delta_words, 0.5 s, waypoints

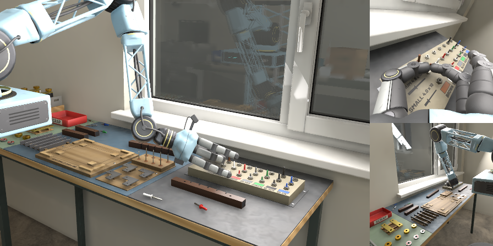R 139 454 1169, 94 33 -3, 5 -21 -98, 0, tips 0 -15 159, 30 95 176, 0 7 160, -30 94 177. Camera 509, 1 27 96, 100 -2 0

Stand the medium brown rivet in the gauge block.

R left 1 up 3 away 1 tipaway 0 open 8t500494500i500502499m500506500r500502499
